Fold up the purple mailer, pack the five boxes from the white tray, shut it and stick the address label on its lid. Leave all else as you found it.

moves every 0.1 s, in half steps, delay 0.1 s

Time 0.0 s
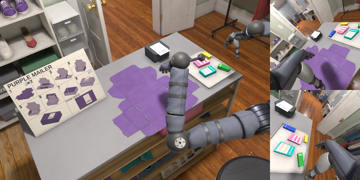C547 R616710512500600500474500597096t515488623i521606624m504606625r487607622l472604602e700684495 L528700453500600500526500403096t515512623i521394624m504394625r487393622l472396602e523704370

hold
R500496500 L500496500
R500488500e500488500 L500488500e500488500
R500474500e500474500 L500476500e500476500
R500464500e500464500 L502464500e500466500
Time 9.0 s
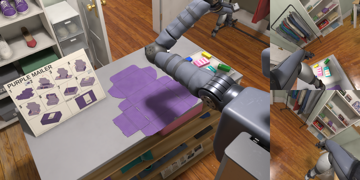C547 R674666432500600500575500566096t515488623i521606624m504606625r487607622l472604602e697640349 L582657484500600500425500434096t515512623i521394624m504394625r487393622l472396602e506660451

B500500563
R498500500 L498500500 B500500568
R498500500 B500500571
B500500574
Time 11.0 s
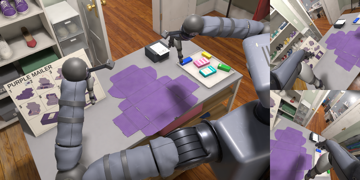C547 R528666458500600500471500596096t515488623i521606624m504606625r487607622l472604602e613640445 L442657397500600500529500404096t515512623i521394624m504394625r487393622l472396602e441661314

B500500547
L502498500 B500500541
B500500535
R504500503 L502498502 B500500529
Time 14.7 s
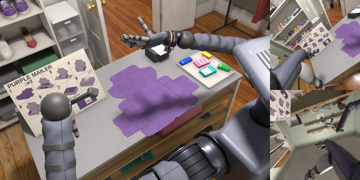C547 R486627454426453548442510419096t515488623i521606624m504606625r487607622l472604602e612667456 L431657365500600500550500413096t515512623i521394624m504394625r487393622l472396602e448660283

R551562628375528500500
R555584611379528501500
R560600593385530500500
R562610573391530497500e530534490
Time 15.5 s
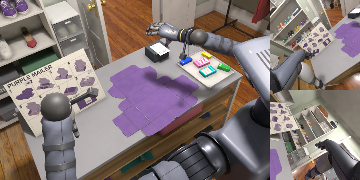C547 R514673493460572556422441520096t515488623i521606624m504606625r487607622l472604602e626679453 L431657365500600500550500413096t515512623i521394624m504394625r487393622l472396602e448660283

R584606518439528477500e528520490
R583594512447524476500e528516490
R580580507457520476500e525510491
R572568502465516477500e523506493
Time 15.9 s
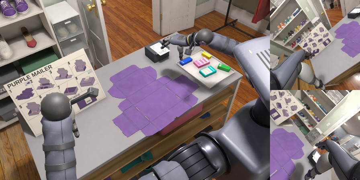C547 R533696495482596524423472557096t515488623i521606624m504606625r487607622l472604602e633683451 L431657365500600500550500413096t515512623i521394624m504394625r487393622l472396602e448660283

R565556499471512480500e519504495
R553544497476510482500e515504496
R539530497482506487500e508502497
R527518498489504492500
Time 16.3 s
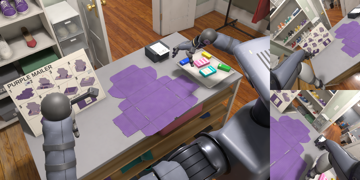C547 R547708494497600504426495567096t515488623i521606624m504606625r487607622l472604602e638685449 L431657365500600500550500413096t515512623i521394624m504394625r487393622l472396602e448660283

R514510498495502495500
hold
hold
hold
hold
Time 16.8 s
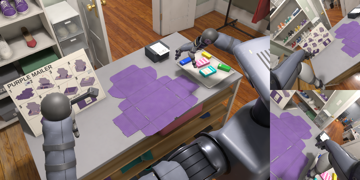C547 R550710494500600500426500568096t515488623i521606624m504606625r487607622l472604602e639685449 L431657365500600500550500413096t515512623i521394624m504394625r487393622l472396602e448660283

hold
R498498500
hold
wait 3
L500504502
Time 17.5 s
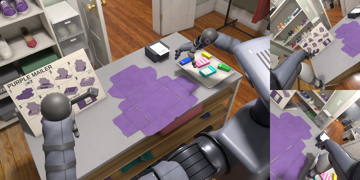C547 R549710494500600500426500568096t515488623i521606624m504606625r487607622l472604602e639685449 L431657365500600500550500413096t515512623i521394624m504394625r487393622l472396602e448660283

L495514507500498498500
L492528513501494494500e499518506
L489540519501492494500e495528518
L490550529501492492500e495534522
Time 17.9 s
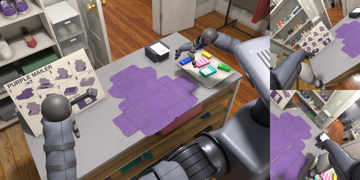C547 R549710494500600500426500568096t515488623i521606624m504606625r487607622l472604602e639685449 L430661367503600500552499415096t515512623i521394624m504394625r487393622l472396602e448662284

L493558537499492492500e494536525
L496566546499492492500e496542532
L502572555501494492500e497546538
L511576564501496494500e498548544
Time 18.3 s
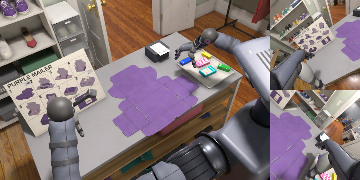C547 R549710494500600500426500568096t515488623i521606624m504606625r487607622l472604602e639685449 L429675376509600500557495418096t515512623i521394624m504394625r487393622l472396602e447670290

L520578574499496494500
L531574581
L541568585500502500500e497536562
L548564588500506502500e498526560
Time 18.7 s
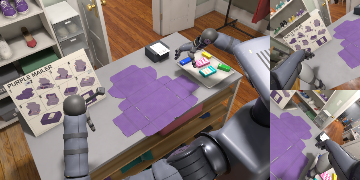C547 R549710494500600500426500568096t515488623i521606624m504606625r487607622l472604602e639685449 L434691392513599499558492419096t515512623i521394624m504394625r487393622l472396602e447680301

L554556586499506504500e501526565
L561548583501508506500e503520567
L562540575501510508500e503514561
L561532569503510508500e504508557
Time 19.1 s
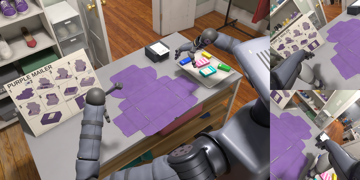C547 R549710494500600500426500568096t515488623i521606624m504606625r487607622l472604602e639685449 L447703411509600498554493416096t515512623i521394624m504394625r487393622l472396602e447686316

L556524560503508508500e505506551
L550520549503508508500e506504545
L541514538503508508500e505500537
L533510527501506506500e502498527
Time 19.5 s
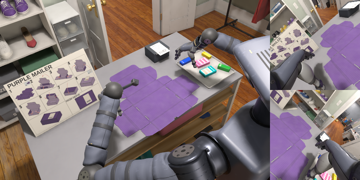C547 R549710494500600500426500568096t515488623i521606624m504606625r487607622l472604602e639685449 L458709424503600499548498412096t515512623i521394624m504394625r487393622l472396602e448687328

L522506517501504504500e502498516
L509502507
hold
hold
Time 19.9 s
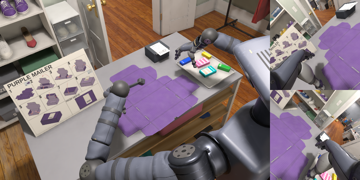C547 R549710494500600500426500568096t515488623i521606624m504606625r487607622l472604602e639685449 L462710427500600500546500411096t515512623i521394624m504394625r487393622l472396602e448687332

hold
hold
R497506506t500508501i500492501m500492500r500492500l500494503 L495508505t500492501i500508501m500508500r500508500l500506503
R492514511t500512501i500488501m500488500r500488500l500491505 L492514511t500489501i500512501m500512500r500512500l500509505
R490518513t500512501i500487501m500488500r500488500 L490516515t500488501i500513501m500512500r500512500
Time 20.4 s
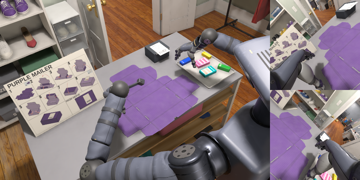C547 R549711494500600500426500568094t515492624i521600625m504602625r488602622l472601604e639685449 L461711428500600500546500411093t515508624i521400625m504398625r488398622l472399604e448687332

R490516515t500512500i500489500m500488500r500488500l501494503 L490516515t500488500i500511500m500512500r500512500l501506503
R490514513t500512500i500489500m500488500r500488500l501491503 L490516513t500488500i500511500m500512500r500512500l501509503
R490514511t500512500i500489500m500488500r500488500l501490502 L490514511t500488500i500511500m500512500r500512500l501510502
R490516513t500512500i500489500m500488500r500488500l500489501 L488514512t500488500i500511500m500512500r500512500l500510501
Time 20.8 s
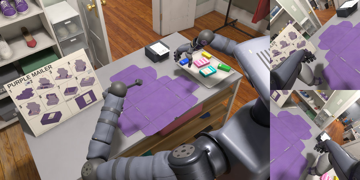C547 R547714497500600500426500568063t515508624i521585626m504586625r488586622l473590609e636686449 L459714431500600500546500411063t515492624i521415626m504414625r488414622l473410609e449688334

R490516513t500511500i500488500m500488500r500488500l500488500 L490516513t500489500i500512500m500512500r500512500l500512500
R490516513t500510500i500488500m500488500r500488500l500488500 L490516513t500490500i500512500m500512500r500512500l500512500
R490516513t500509500i500487500m500488500r500488500l500488500 L490516513t500491500i500513500m500512500r500512500l500512500
R490514513t500509500i500487500m500488500r500488500l500488500 L490514513t500491500i500513500m500512500r500512500l500512500
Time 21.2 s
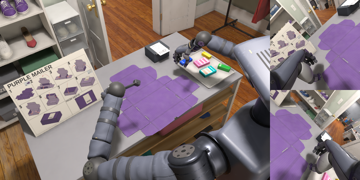C547 R545718500500600500426500568035t515521624i521570626m504571625r488571622l473575609e633687449 L457718434500600500546500411035t515479625i521430626m504429625r488429622l473425609e450689335

R490514513t500510500i500488500m500488500r500488500l500488500 L490516513t500490500i500512500m500512500r500512500l500512500
R490516513t500511500i500493500m500494500r500494500l500490500 L490516513t500489500i500507500m500506500r500506500l500511500
R490516513t500507500i500498500r500495500 L490516513i500502500r500505500l500506500
R490516513t501508498i500494498m500496499 L490516511t501492498i500506498m500504499l500503500
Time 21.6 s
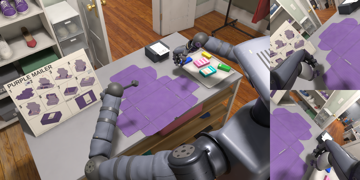C547 R542721503500600500426500568010t515533625i521557626m504559626r488559622l472561609e630688449 L455721437500600500546500411010t515467625i521443626m504441626r487441622l472440609e451691337

R492516511t500503500i500499500m500497500 L492518511t500498500i500501500m500502500
R492518511t500507498i500496499m500498499 L492518511t500493498i500504498m500502499
R493520509t501514495i499493497m500497498 L493518509t501486495i499507497m500503498
R493518509t500499500i500501500m500501500 L493518509t500500501i500498500m500500501
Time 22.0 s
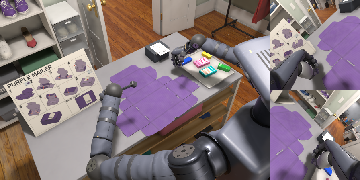C547 R540725506500600500426500568000t515540623i521554625m504556625r487557622l472559609e627689449 L453725439500600500546500411000t515460623i521446624m504444625r487443622l472441609e452692339

R495520507m500501501 L493520507m500499501
R495520507 L495520507
R495520505 L497520506
R497522504 L497520504500502498500t500501500
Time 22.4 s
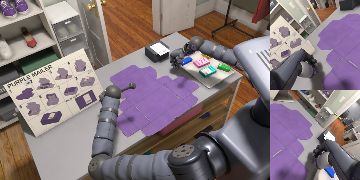C547 R539730508500600500426500568003t515538624i521556625m504557625r488557622l472559609e624690449 L451730441500600500546500411003t515462625i521444625m504444625r487443622l472441609e453693340

R500522502 L498522502
R500522502 L500522502502500500500
R500522500 L500522500
R500524498 L500522498
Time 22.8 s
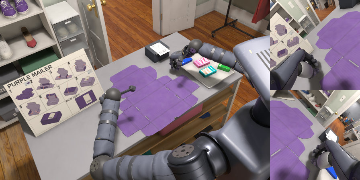C547 R539735508500600500426500568004t515537624i521556625m504557625r488557622l472559609e623692448 L451735441501600500546500411004t515463625i521443625m504443625r487443622l472441609e454695339

R500522498 L500522498
R500522498 L500524500
R500520500 L500522500
R500514500 L502512498
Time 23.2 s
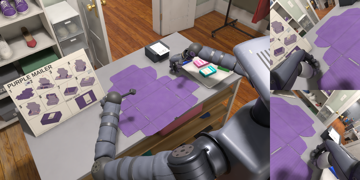C547 R539740508500600500426500568004t515537624i521556625m504557625r488557622l472559609e623694447 L451740441500600500546500411004t515463625i521443625m504443625r487443622l472441609e455697339

hold
L500500500
hold
hold
R500506500 L500506500
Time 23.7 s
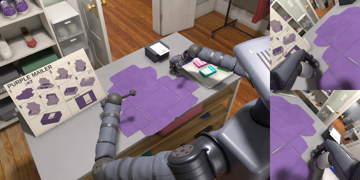C547 R539741508500600500426500568004t515537624i521556625m504557625r488557622l472559609e623694447 L451741441500600500546500411004t515463625i521443625m504443625r487443622l472441609e456697339

R502512500 L500512498
R502516498 L502516498
R500514498 L502514498
R500508500
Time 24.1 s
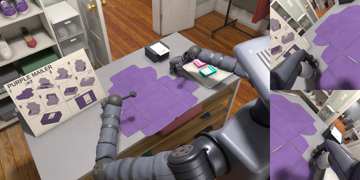C547 R539743508500600500426500568004t515537624i521556625m504557625r488557622l472559609e623695446 L451744441500600500546500411004t515463625i521443625m504443625r487443622l472441609e456698338

R500504500 L500502500
Ri500501500
hold
R502504498t500500501 L500502500
R507504493i500501501 L505504493
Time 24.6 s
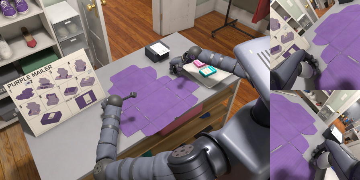C547 R539744508500600500426500568004t515537624i521556625m504556625r487557622l472559609e623695446 L451744441500600500546500411004t515463625i521443625m504443625r487443622l472441609e456699338

R513504482t500501500i500499500m500499500 L510504483
R516504458500504500500t500506498i500496499m500498499 L506502473498504500500
R519506436500510500500t500505498 L497502465498510500500
R518504428500512498500t500502500i500499500 L493502463500512500500t499503500e482486459
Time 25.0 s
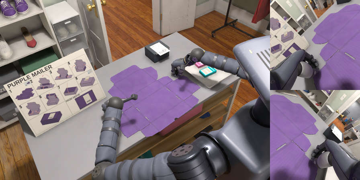C547 R541744502499600500428499570000t515542623i521555625m504555625r487557622l472559609e627697445 L452744437500600500544500410002t516461624i521443625m504443625r487443622l472441609e456699335

R516504430498510498500t500494502i500502501m500502501e540512486 L493502465500510500500t499504500
R510504455498506500500i500503501m500502501 L493502477500506500500
R504504484t500494501i500502500
Lt500498500i500501500m500501500
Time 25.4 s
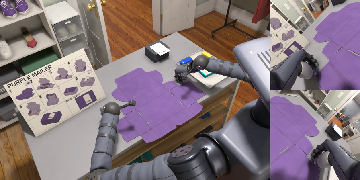C547 R544744490499600501433499574003t515539624i521557626m504556625r488557622l472559609e635700442 L451744431500600500538500407005t515463624i521443625m504444625r487443622l472441609e452696328

Lt501493498i500503499m500502499
R501500496t500497501 L500498502500500498500t501488496i500505498m500503498
R497474479502500500500 L495474509505498493500t500501500i500499500m500499500
R494448459507500505500 L489450519510496483500t499505502i500498501
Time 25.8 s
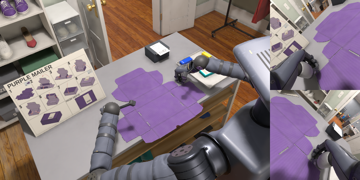C547 R544743489500600500433500574005t515537624i521557625m504556625r487557622l472559609e636700442 L451744431502600501538500407000t515457622i521446624m504446624r487443622l472441609e452696328

R492454430512500512500t500501500i500499500 L487454520516496470500i500498501
R493480404518500517500 L485472522524494457500
R495494394520500517500 L484486524527494451500
R493494392520498519500 L484490526529494452500
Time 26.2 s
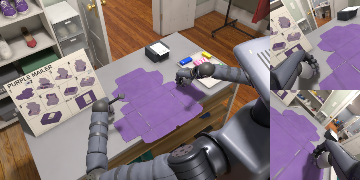C547 R542735473490599512434485573005t515536625i521556625m504557625r487557622l472559609e642703438 L449735437527595515542503409004t514463624i521444625m504444625r487443622l472441609e452695327

R493496394522498519500 L484492528529492452500
R493496394522500519500e517542448 L486494526527492451500
R493496394520500519500e512544445 L488496527527492451500
R493496394520498519500e507548436 L488498529529492452500
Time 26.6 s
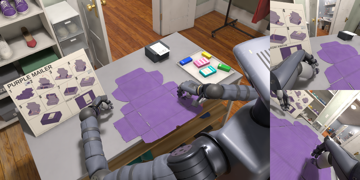C547 R540734450476593527437464569005t515537625i521556625m504557625r487557622l472559609e647712427 L447733443558574535548504412004t514463624i521444625m504444625r487443622l472441609e455699328

R493496394520498519500e504550428 L490504529529492452500
R492500398520500519500e502546426 L490510531527492453500
R494526416514500514500e506534432 L491522535524494459500
R496550441509500507500e508524445 L493528535519496466500
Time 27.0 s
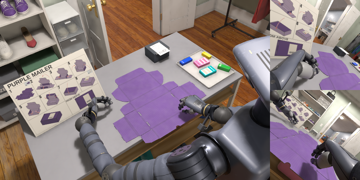C547 R538733428463584540443446562005t515537625i521556625m504557625r488557622l472559609e648722412 L445733451576540551554504416004t514463624i521444625m504444625r487443622l472441609e463707337

R498540469 L499522524511496481500
L501508510503498494500
hold
R500500498500500500500
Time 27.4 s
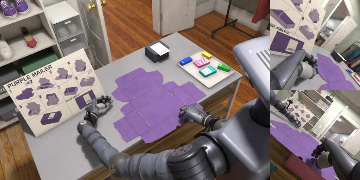C547 R537739423461582542444443560005t515537625i521556625m504557625r488557622l472559609e649725404 L445736455579527555556503417004t514463624i521444625m504444625r487443622l472441609e468708348

hold
L500502500
hold
hold
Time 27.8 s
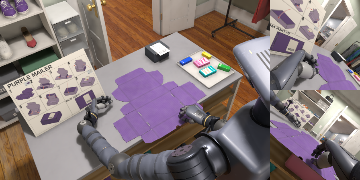C547 R538739423461582542445443560005t515537625i521556625m504557625r488557622l472559609e649725404 L445736455579527555556503417004t514463624i521444625m504444625r487443622l472441609e468708348

hold
L500500498
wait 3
R497512495
R495522491500502500500 L502500502
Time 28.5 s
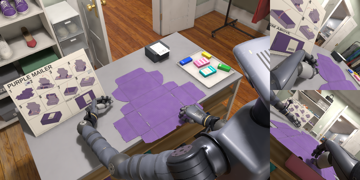C547 R537740423461582542445443560005t515537625i521556625m504557625r488557622l472559609e649725404 L445736455579527555556503417004t514463624i521444625m504444625r487443622l472441609e468708348

R497524492 L504500503500502500500
R501522496 L506498503
R500524498t501499500 L503498505500502500500
R500524500
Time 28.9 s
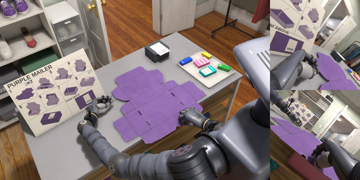C547 R537744421462582543445442561002t514540624i521556625m504557625r488557622l472559609e649726402 L446736455580527554555503417004t514463624i521444625m504444625r487443622l472441609e468708348

R500518500t502496501 L502500502
Rt502495501
Rt501494502
hold
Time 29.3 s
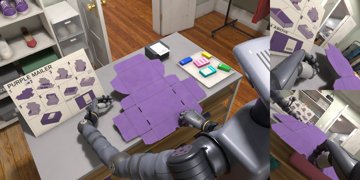C547 R537747421462582543445443561002t515540623i521556625m504557625r488557622l472559609e649726401 L446736456580527553555503416004t514463624i521444625m504444625r487443622l472441609e468708349

Rt500494502
hold
Rt500495501
Rt500495501
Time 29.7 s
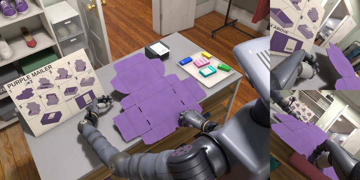C547 R537747421462582543445443561004t516538624i521556625m504557625r488557622l472559609e649726401 L446736456580527553555503416004t514463624i521444625m504444625r487443622l472441609e468708349

L504500503
L522500517
Rt499496501 L542498530
L552498536
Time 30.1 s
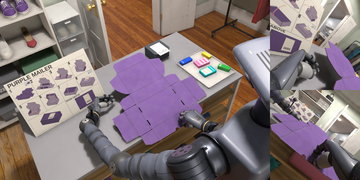C547 R537747421462582543445443561005t516536625i521556625m504557625r488557622l472559609e649726401 L449736458580527553555503416004t514463624i521444625m504444625r487443622l472441609e469708349

Rt499497501 L550498535
L550500535
Rt499499500 L550498535
L550498535500502500500
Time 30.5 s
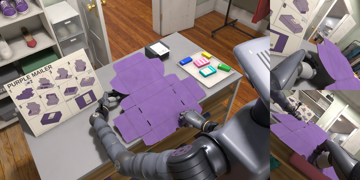C547 R537747421462582543445443561006t515535625i521556625m504557625r488557622l472559609e649726401 L460735466580527553555503416004t514463624i521444625m504444625r487443622l472441609e473711352

L544498532
Rt499500500 L525498520
L507500505
hold
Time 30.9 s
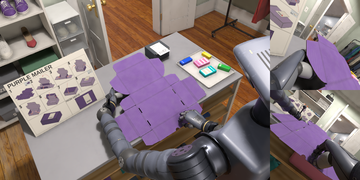C547 R537747421462582542445443561006t515536625i521556625m504557625r488557622l472559609e649726401 L468735471581527553554503416004t514463624i521444625m504444625r487443622l472441609e477712355

Rt499500500
R500498502t499501500
R500490502
R500482500
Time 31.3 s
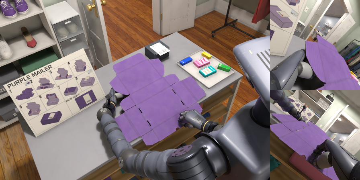C547 R537747421462582543445443561005t515536625i521556625m504557625r488557622l472559609e649726401 L468735471581527553554503416004t514463624i521444625m504444625r487443622l472441609e477712355

R500478498500498500500t500501499e498496512
R496474499503498505500 Lt501500500
R483462506512498514500
R470456514523498521500
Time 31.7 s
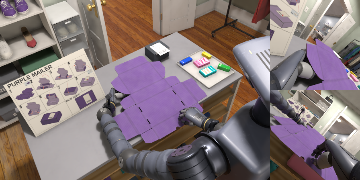C547 R536741421459580544446440559004t514537624i521556625m504557625r488557622l472559609e649726403 L468735471581527553554503416004t515463624i521444625m504444625r487443622l472441609e477712355

R454470526529500524500
R442494536525500524500e457510506
R437518544514500516500e447508515
R441532544
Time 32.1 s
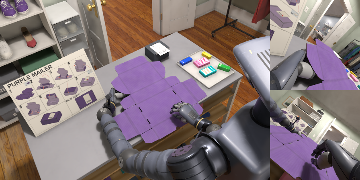C547 R525736428447563557457422546004t515537624i521556625m504557625r488557622l472559609e643728403 L468735471581527553554503416004t515463624i521444625m504444625r487443622l472441609e477712355

R466532527
R491528507
R502528498t500496502
R502530500500500498500t501492503
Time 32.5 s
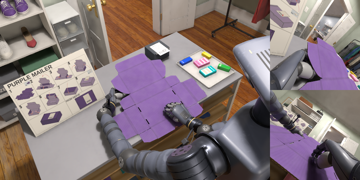C547 R519742433446561558459421545000t515545621i521556625m504557625r488557622l472559609e636729404 L468735471581527553554503416004t515462624i521444625m504444625r487443622l472441609e477712355

R500524500t501488505
Rt501484506
Rt501481506 L498500502
Rt501478506
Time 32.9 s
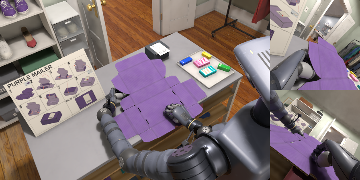C547 R519743433446560558459420545000t515549621i521558626m504557625r488557622l472559609e636729404 L468735471581527553554503416004t514462624i521444625m504444625r487443622l472441609e477712355

R497514504497500495500t501476506
R493514509489504490500t501474506
R490512513482506483500t501472506 Lt502501500
R490512517478506481500t501471506 Lt502502501
